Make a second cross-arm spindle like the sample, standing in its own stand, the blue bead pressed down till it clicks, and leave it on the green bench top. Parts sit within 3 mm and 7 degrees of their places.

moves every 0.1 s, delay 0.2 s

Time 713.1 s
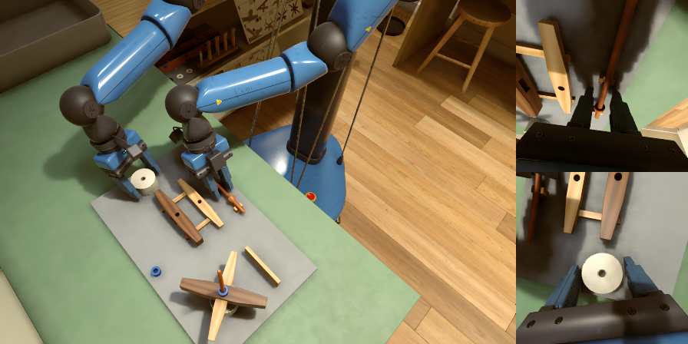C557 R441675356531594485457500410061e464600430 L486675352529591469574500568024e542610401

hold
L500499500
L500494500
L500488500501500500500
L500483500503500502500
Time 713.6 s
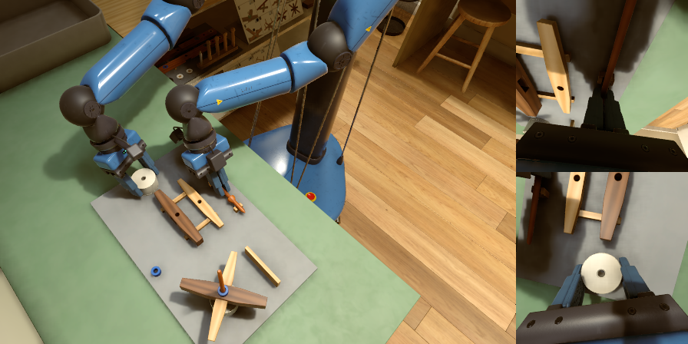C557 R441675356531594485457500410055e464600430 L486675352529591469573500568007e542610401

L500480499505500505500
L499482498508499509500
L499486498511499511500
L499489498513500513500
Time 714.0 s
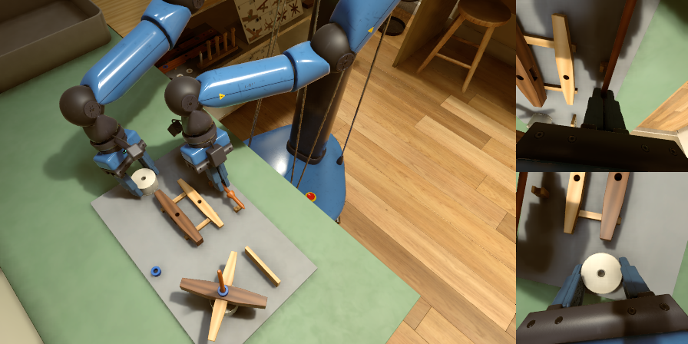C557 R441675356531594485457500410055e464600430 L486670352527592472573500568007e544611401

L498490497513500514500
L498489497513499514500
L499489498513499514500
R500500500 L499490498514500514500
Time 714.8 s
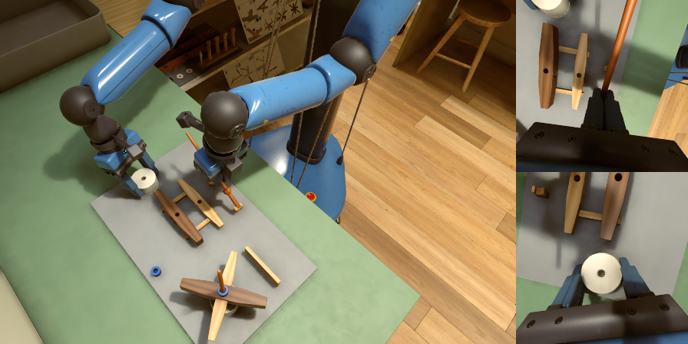C557 R441675356531594485457500410055e464600430 L485658350487598512572501569007e553613393

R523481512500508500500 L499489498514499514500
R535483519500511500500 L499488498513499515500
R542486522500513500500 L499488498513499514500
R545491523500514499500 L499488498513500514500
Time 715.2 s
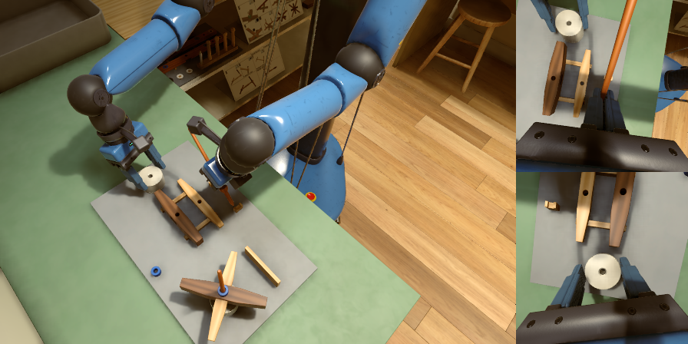C557 R447669358530594483451500413056e470607437 L484654348468589533572500570007e556612388

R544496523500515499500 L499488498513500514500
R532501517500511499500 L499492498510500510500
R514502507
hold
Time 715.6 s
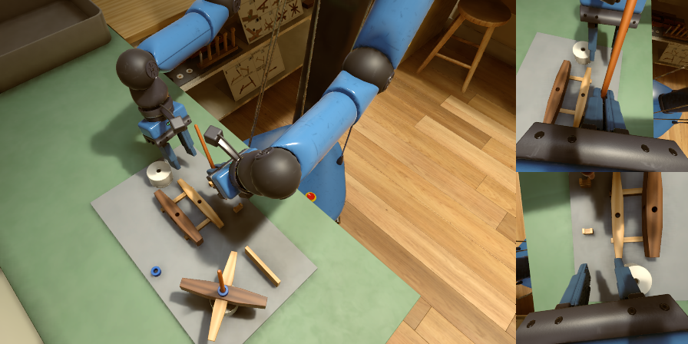C557 R463665366526594478436499423040e483617453 L483649348453574547571501570007e559611384

hold
R494500498499502499536 L500500500500500500500
R488499495497504497500
R480498490494507495500
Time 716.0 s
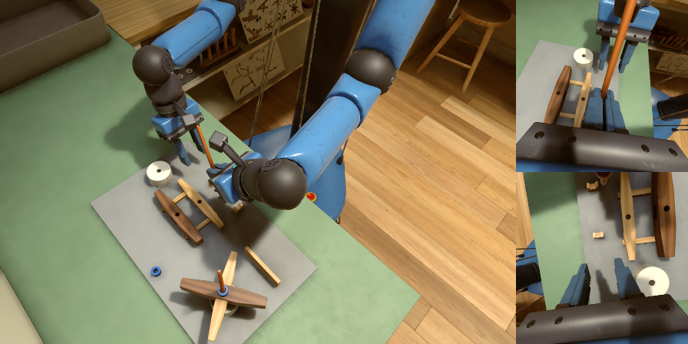C557 R469665369525594476431500427040e485618456 L483648347449568552571500570007e559611383

R472498486492510493500
R467497484491511492500
R468497485491511492500
R476498489493508494500
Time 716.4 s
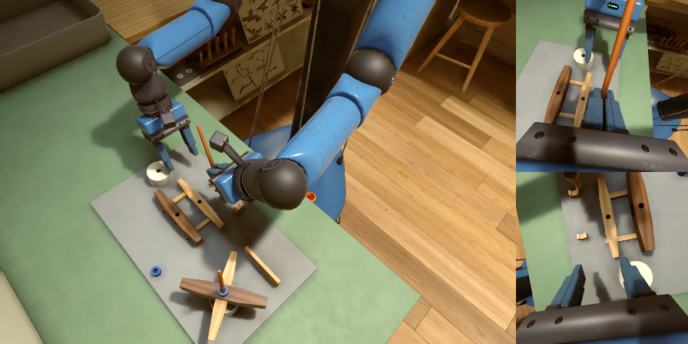C557 R462665366528591468425499433057e482617455 L483648347448568552571501570007e559611383

R485499493495505496500
R493499497
R498499499499501500500
hold
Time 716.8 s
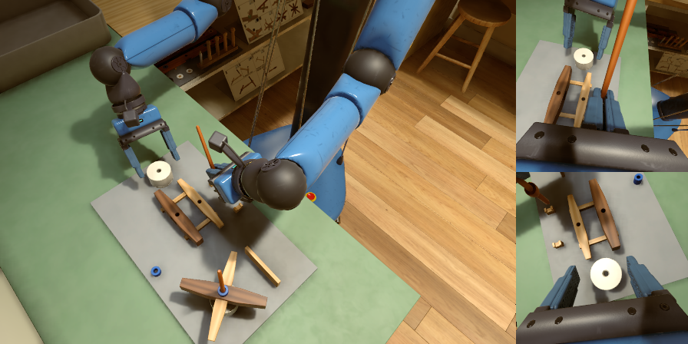C557 R450664360532582453417500445076e477616454 L483648347449568552571500570007e559611383

hold
R501505501
R501511501
R500518500
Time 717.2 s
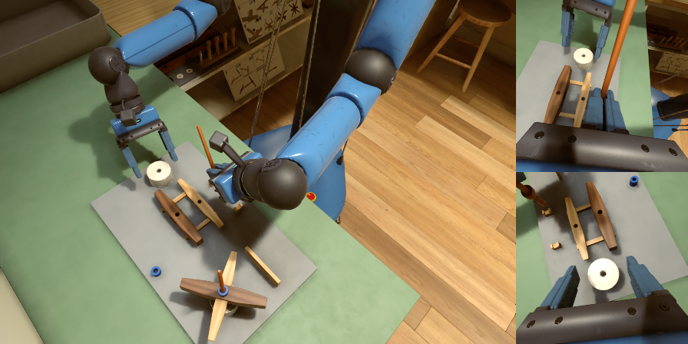C557 R449664360531582452416500446076e476616454 L483648347448568552571501570007e559611383

R500522500
R500519501
R500512501
R500506500
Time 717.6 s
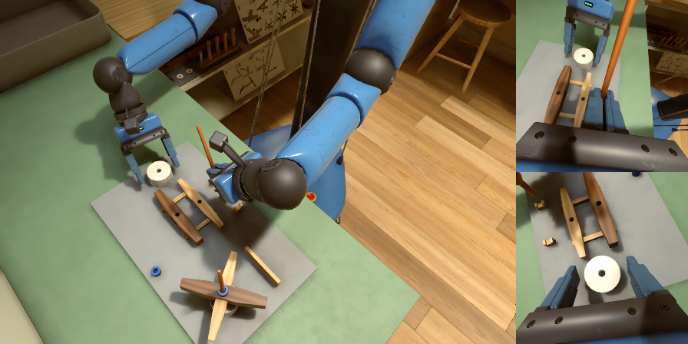C557 R449671360531582452416500445076e476616453 L483648347448568552571501570007e559611383

hold
hold
hold
R500499501500500500464
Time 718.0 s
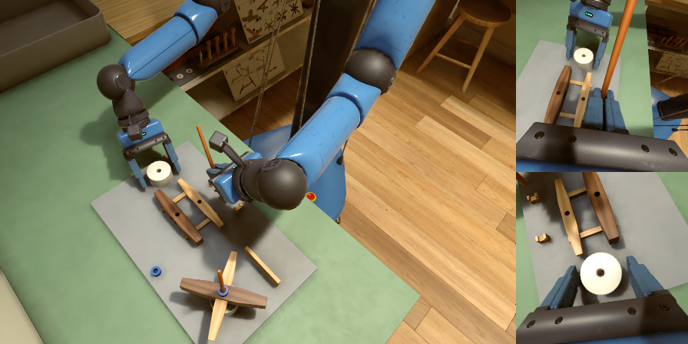C557 R449675360531582452416500445076e476615453 L483648347448568552571501570007e559611383

hold
hold
R500500500
hold
hold
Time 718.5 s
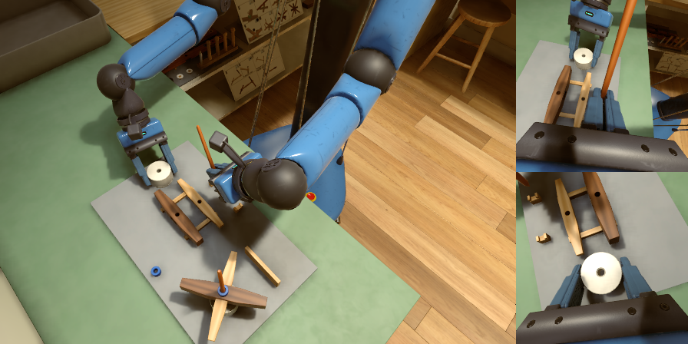C557 R449674360531582452416500445056e476616453 L483648347448568552571501570007e559611383

R500498500 L502499500501499501500
R501494500500499500500 L505498499502498503500
R505488500500496500500 L512496499505496506500
R511483502500492500500 L519494498508493509500
R517481503500488500500 L523493497509492511500
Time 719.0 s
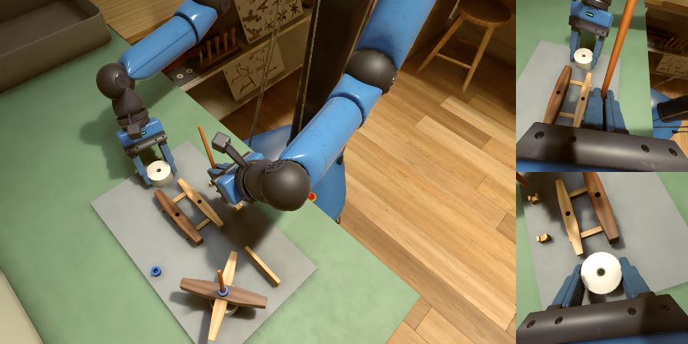C557 R449674360532582452416500445055e476616453 L484647347446566552570501571007e560611383

R522482504500484500500 L524493497509492511500
R524485504500482500500 L520494498508493510500
R526489504500482500500 L514496499506495507500
R526492504500482499500 L508498499503497504500
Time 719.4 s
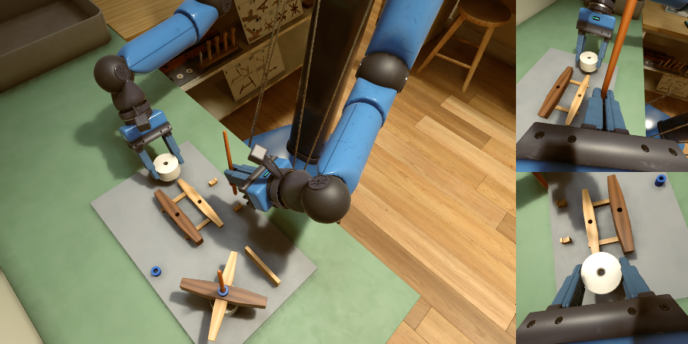C557 R456666361539582458427500431055e477615452 L493645345432551553562501579007e568614386

R527496505500481499500
R527498505500481500500
R527499505500482500500
R527499505500482500500
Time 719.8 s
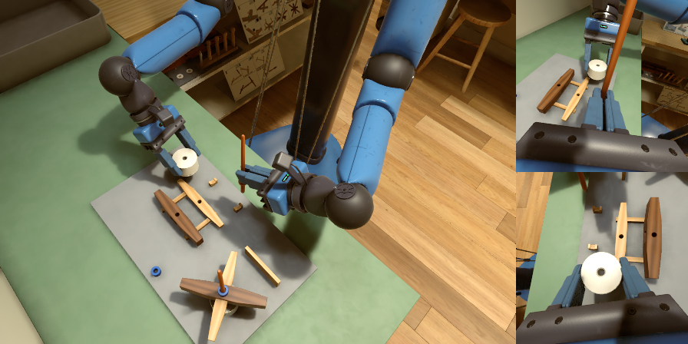C557 R468663362549582471449500414055e478615449 L497644345426542552557500582007e571616388

R528499505500482499500
R527501505500482499500
R526503505500482500500
R524506505500482500500
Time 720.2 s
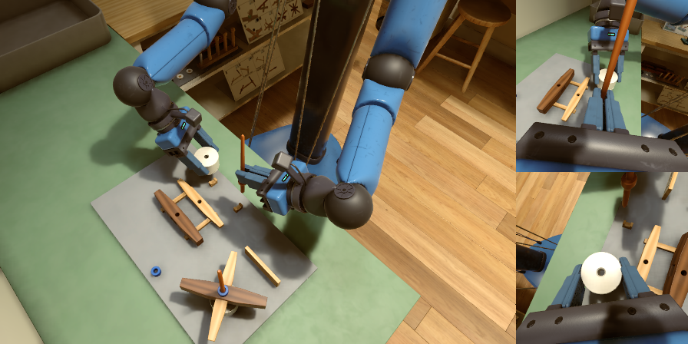C557 R480663364556582486475500403055e480613446 L497644345426543552557500582007e571616388

R523510505500482500500
R521514505500482500500
R519516504500484500500
R514517503500488500500
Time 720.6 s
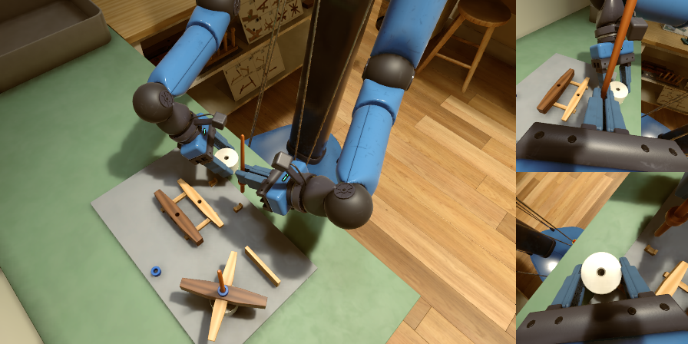C557 R491666366557582502503500400055e482612441 L497644345426543552557500582007e571616388

R508517502500493500500
R504514501500497500500
R501508500
R500504500
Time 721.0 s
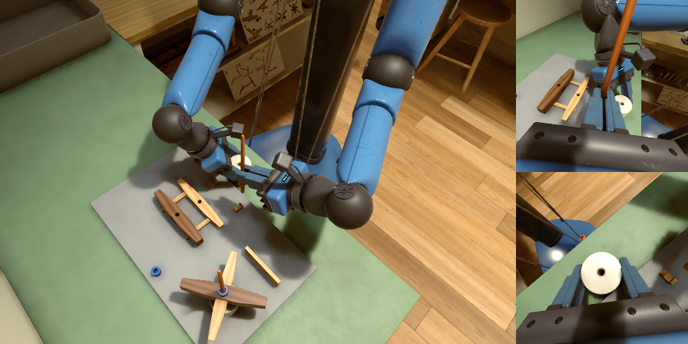C557 R497673367556582512521500402055e484609435 L497644345426543552557500582007e571616388

hold
R500501501
hold
hold
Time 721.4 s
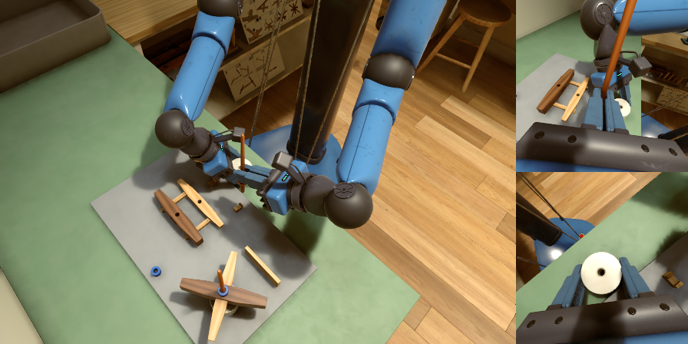C557 R498676367556582513523500403055e484608434 L497644345426543552557500582007e571616388

R500499500
hold
hold
hold
R500500500500500500521
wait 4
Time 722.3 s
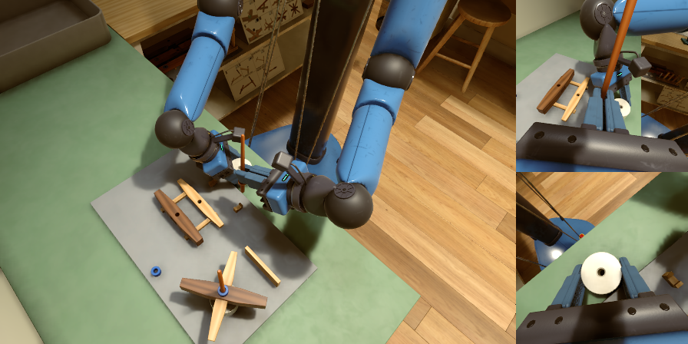C557 R498676367556582513522500403055e484608434 L497644345426543552557500582007e571616388

hold
hold
hold
R499498500
R497493500
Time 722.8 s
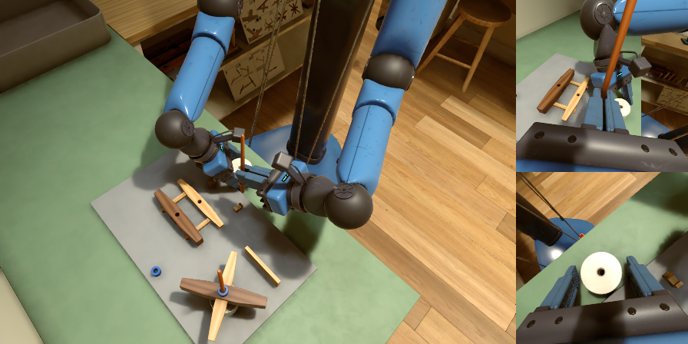C557 R498677367556582513522500403076e484608434 L497644345426543552557500582007e571616388

R494487500 L500500503
R488480499500502500500 L499501509
R482479498500506499500 L498502519
R476485498500511499500 L496504532
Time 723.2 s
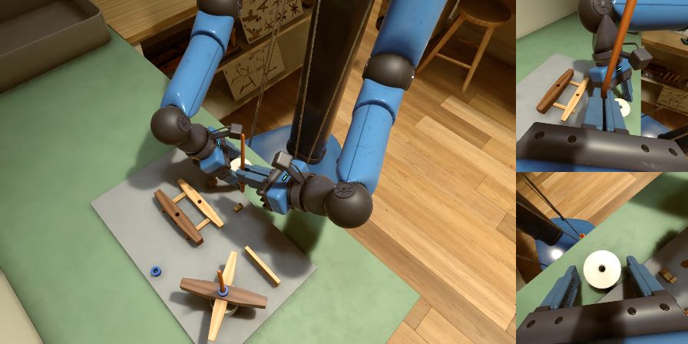C557 R496674367556582513522500403076e483609435 L497644345426543552557500582007e571616389

R472491499500515499500 L495506539
R470496499499517498500 L496508539501500500500
R469499499499517498500 L497509531
R468500499500518499500 L498512519
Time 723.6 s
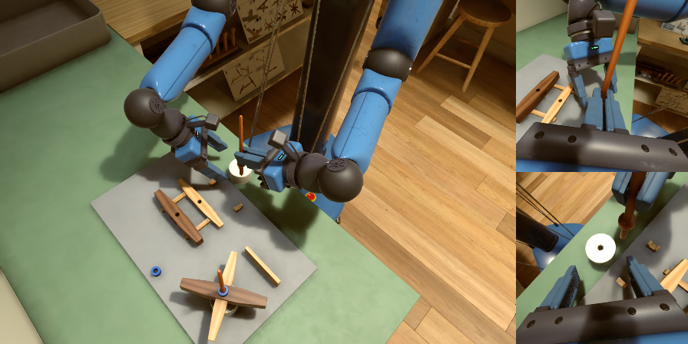C557 R486667366558581504507500400076e480610438 L496646357426543552557500582007e574619399

R468500498500518499500 L499514508
R468500498500518499500 L500516502
R469500499500518499500 L500517500
R470500499499518499500 L500518500
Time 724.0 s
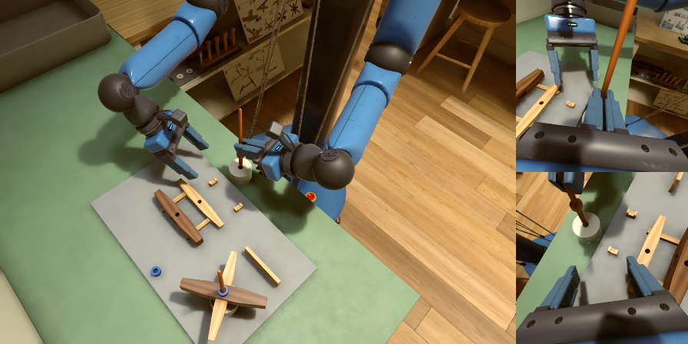C557 R472666366559580487480499402076e475612444 L496651367426542552557499582007e577621406

R474499499499515499500 L500515501
R482499500500510499500 L500510500
R489500500500506499500 L501505500
R496501500500503500500 L501502500
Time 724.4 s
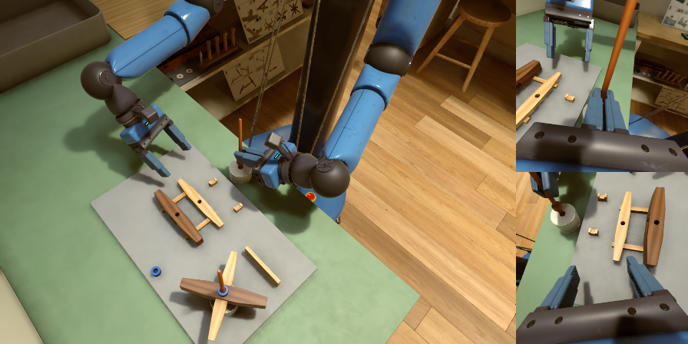C557 R458666366555578471454499411076e472613448 L495659367426542552557500582007e577620406

hold
hold
hold
L500500500500500500500
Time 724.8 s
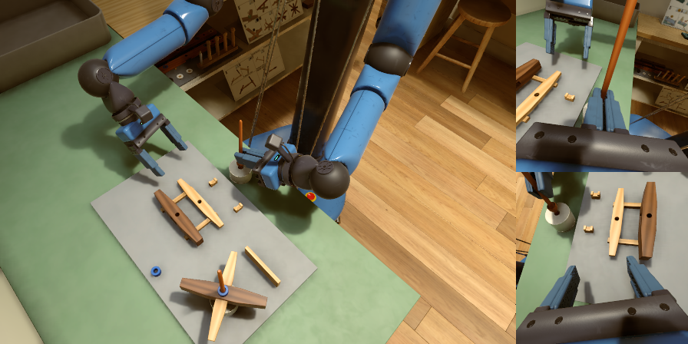C557 R457667366554578469450499413076e472613449 L496659367426542552557500582007e576620405

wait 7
R500499500500500500466 L500500500500500500531
hold
R500500500
hold
hold
hold
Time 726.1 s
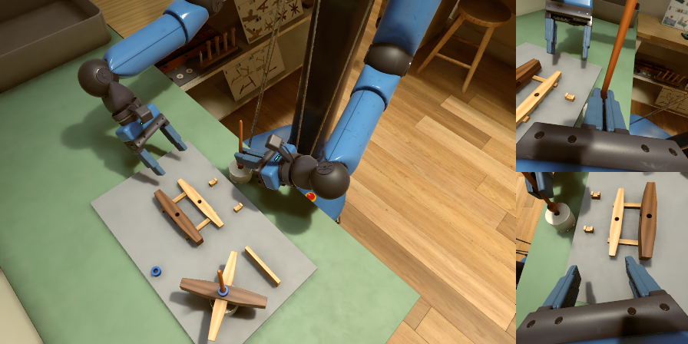C557 R457666366554578469450499413065e472613449 L496659367426542552557500582014e576620405

R500499499 L501499500
R500499494500502500500 L505500497499500499500
R500499487500505500500 L509500492
R500498476500509499500 L511500481498502497500
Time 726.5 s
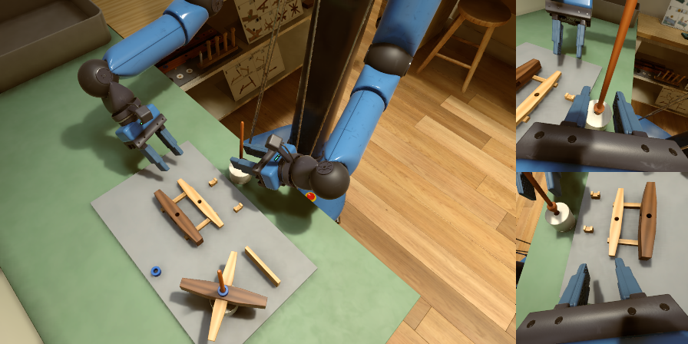C557 R456666366554578469450499413042e472613448 L496659367426542552557500582038e576620405

R500497464499512499500 L511502469496503494500
R500497459499514499500 L504504459492505491500
R500497459500515499500 L495506455490507488500
R500497469500512499500 L484507460489507486500
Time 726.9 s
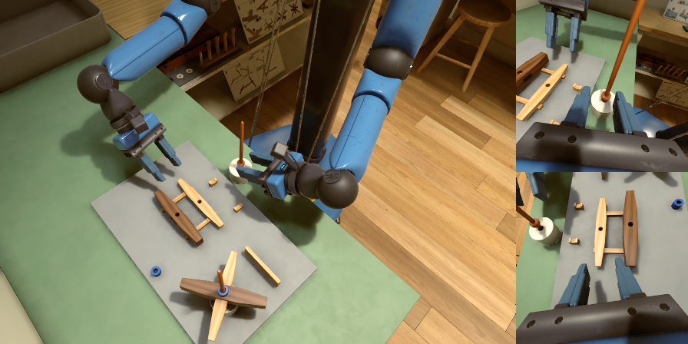C557 R456666356550577462440500420042e471610444 L500660359429547552559500581038e575619399

R499498481499507500500 L474507470489507486500
R499498491499504500500 L465507481489507486500
L460506489489506487500
L467504494491505491500
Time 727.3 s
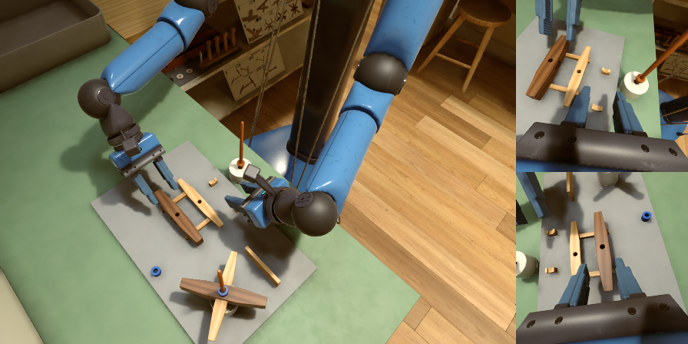C557 R456665342544577454427500431042e470607437 L493663342445567550568501574038e563612382

L479502496494503494500
L490501498497501497500
hold
hold
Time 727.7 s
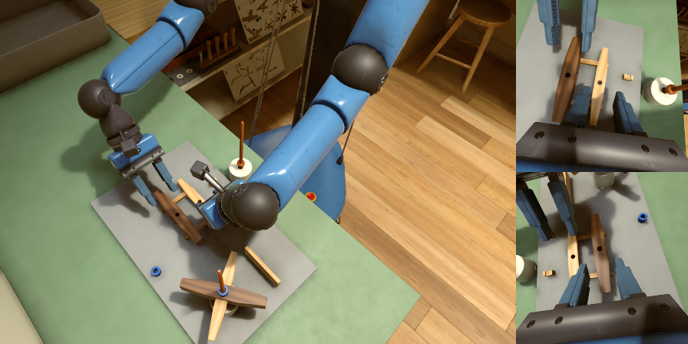C557 R455664341544577453426500432042e470607437 L480665339459579545573500568038e550604375

L501499501500500500500
L500500501
R500504500 L500504501
R500508500 L500508500
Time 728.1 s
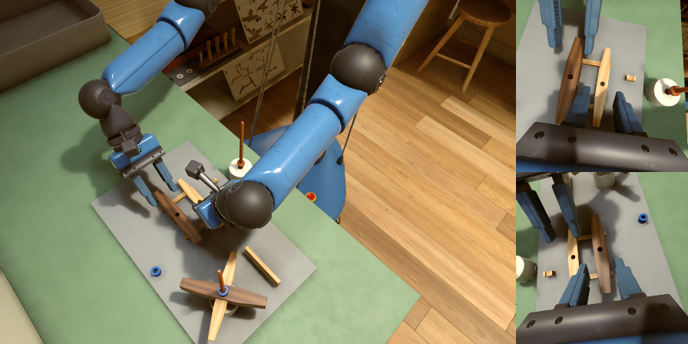C557 R456664341544577453426500432042e470607437 L478665338460581543573500568038e550603375

R500513500 L500513500
R500517500 L500517499
R500516500 L500515500
R500511501 L500510500
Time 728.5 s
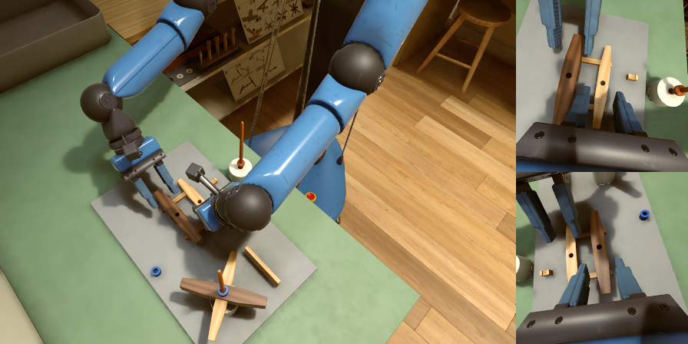C557 R455667341544577453426500432042e469606436 L478668339460581543574500568038e549603375

R500505501 L500505500
hold
L501500500
R501500501 L501500500500499500500
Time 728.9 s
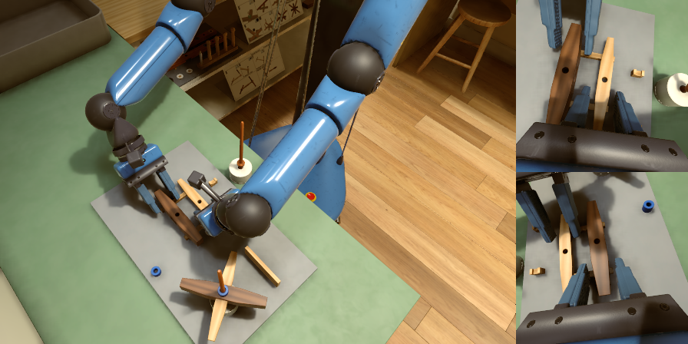C557 R455673341544577453426500432042e469605435 L478674339460581544574499568038e548601373

hold
R500500500
hold
R500500500500500500460 L500500501500500500462
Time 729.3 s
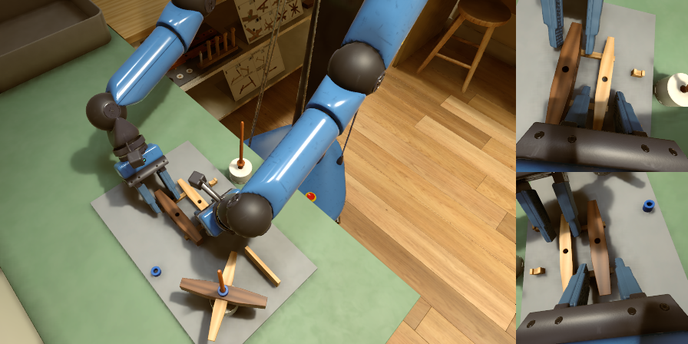C557 R456673341544577453426500432042e469605435 L478674338460581543573500568038e548602373

R500500500500500500460
R500499500500500500460
L500499500
hold
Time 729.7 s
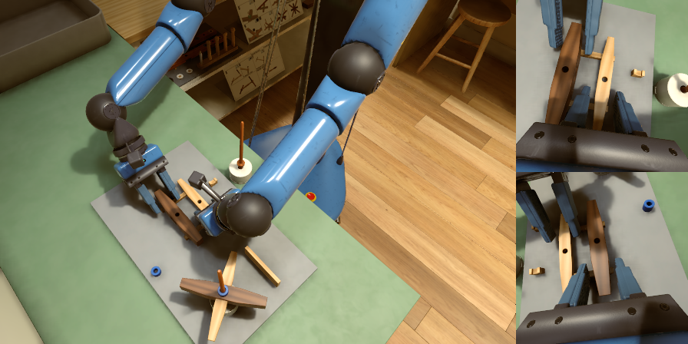C557 R455674341544577453426500432042e469605435 L478674339460581543573500568037e548602373

R500500501500500500472
hold
R501496501 L501496500
R501492501 L502492501500499500500
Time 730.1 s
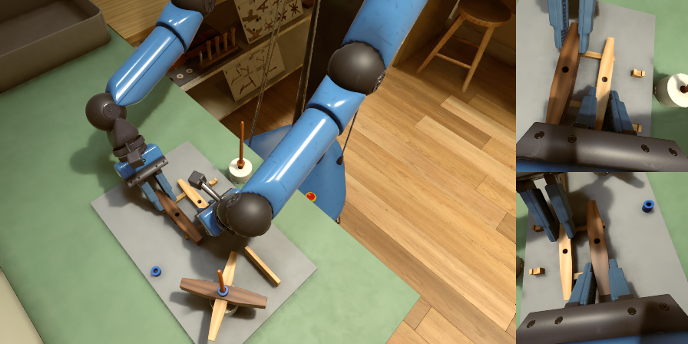C557 R455673341544577453426500432024e469605435 L478674339460581543573500568020e548602373

R502488502500503500500 L507488502500496500500
R504486504500507500500 L514486503500492500500
R507488507499510500500 L522488505500488500500
R508492508499512500500 L528491506500485500500
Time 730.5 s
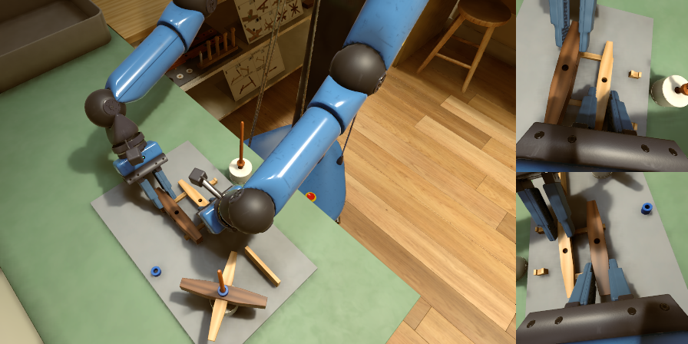C557 R456670342543577452425500434024e470607437 L479671339459581542571500570020e551604376

R509494509500514500500 L529493506500483500500
R509495509500514500500 L527494505501482501500
R508496508500514500500 L524495505501482500500
R508496508500515500500 L520495504500482500500
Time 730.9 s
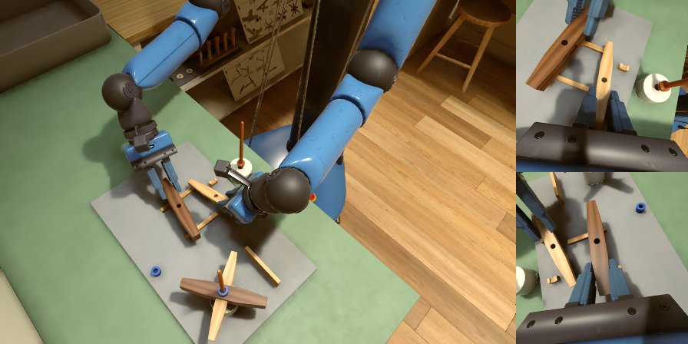C557 R458667344535577446416500446024e477614447 L489667340452581533557500582020e563614388

R509495508499515500500 L517494504500482500500
R510495508499514500500 L515494504500482500500
R509495508500514500500 L512494504500482500500
R509495508500514499500 L508495504500483500500
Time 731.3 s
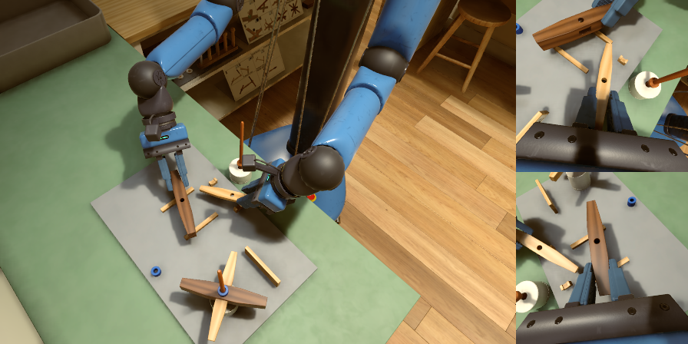C557 R463665348520577439405500469024e484618457 L500664342444581517529500596020e573619401

R508496506500512499500 L503496502500485500500
R504498503500507500500 L500497501
L499499500500498500500
hold
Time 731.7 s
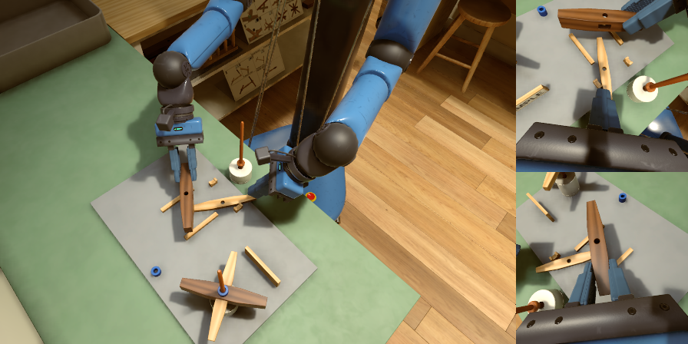C557 R467663352508577436401500489024e489620464 L503661343441581502504500600000e578621410

hold
hold
L498500501500498499538
L495502502500496498500
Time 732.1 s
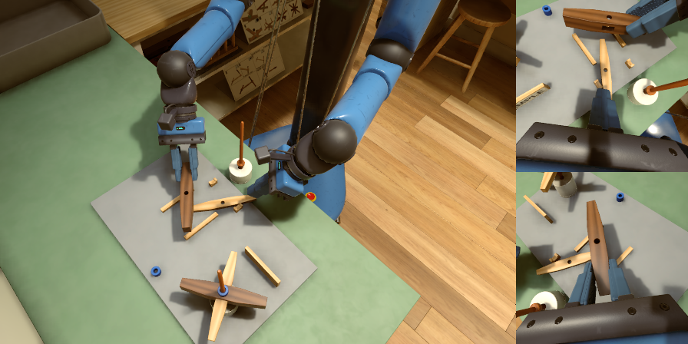C557 R467663352506577436400500491024e490620465 L503661343441581501502500600000e579621411

L490504503500493496500
L485506504501489494500
L483506505501488493500
L485506505500489494500
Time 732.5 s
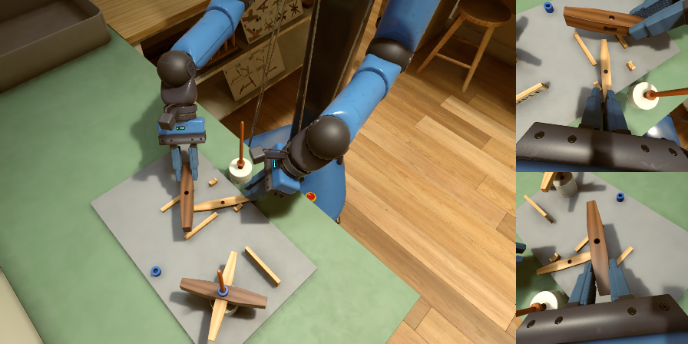C557 R467663352506577436400500491024e490620465 L501662344444583498496500600018e578621411

L489505504500491496500
L493503502500494497500
hold
hold
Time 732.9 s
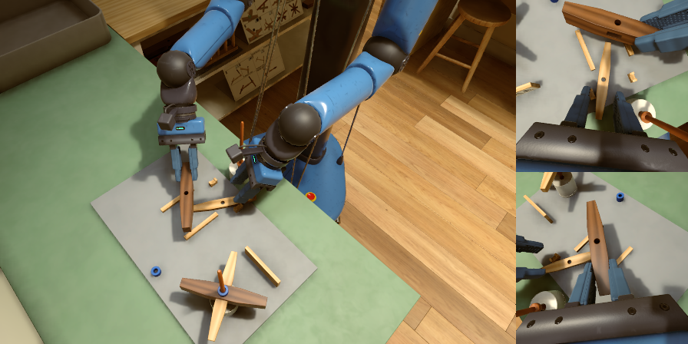C557 R467663352506577436400500491024e490620465 L494665346453588490479500598038e576621411

hold
L500504501
L500510501
L500518500
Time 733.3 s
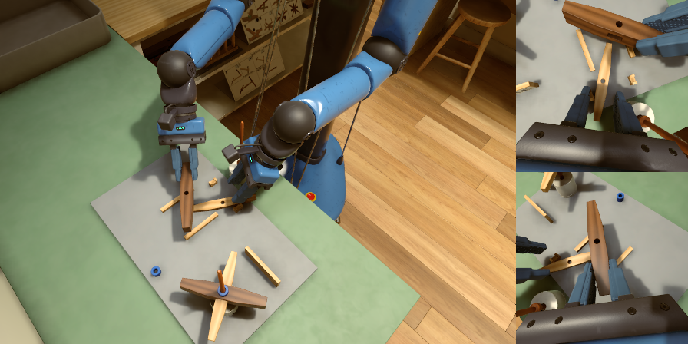C557 R467663352506577436400500491024e490620465 L494665346454588489477500597038e576621410

L500522500
L500519500
L500513500
L500512500501500499500
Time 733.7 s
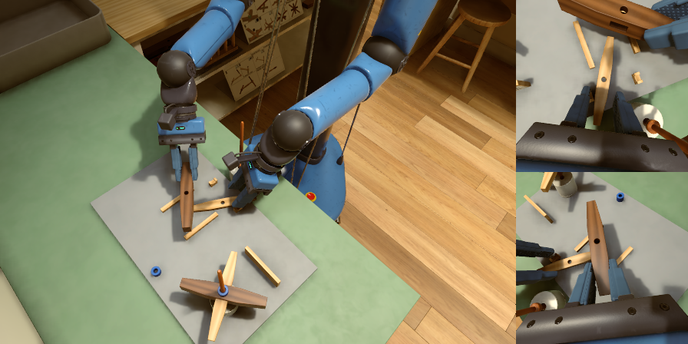C557 R467663352506577436400500491024e490620465 L494673346454588489477500597038e576621410

hold
hold
hold
L500508501
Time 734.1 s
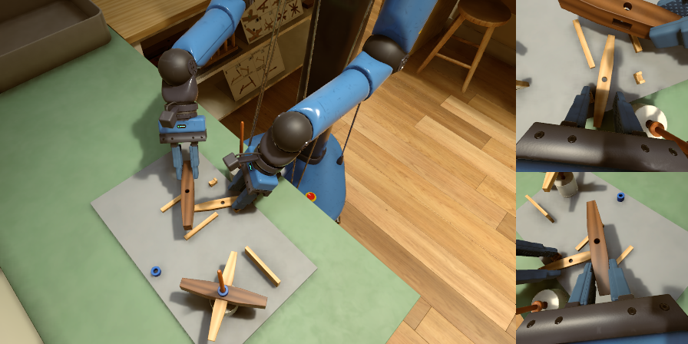C557 R467662353506577436400500491024e490620465 L494673346454588487477502597038e576621410

L501503501502500500500
L502497501501500503500
L504492501500500506500
L507490502498500511500
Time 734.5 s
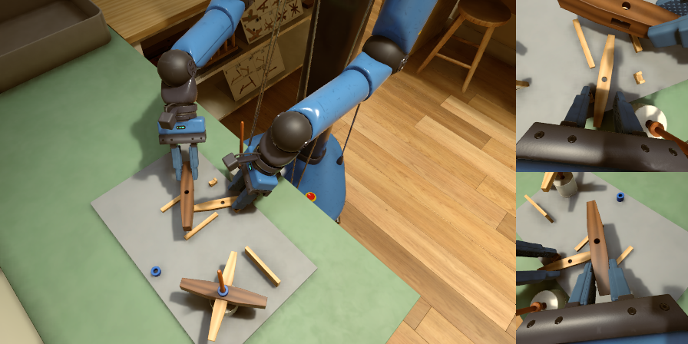C557 R467663352506577436400500491024e490620465 L494673346454588488477502597038e576621411

L510494504497500514500
L510500504497500513500
L507504502497500511500
L504509501498500507500
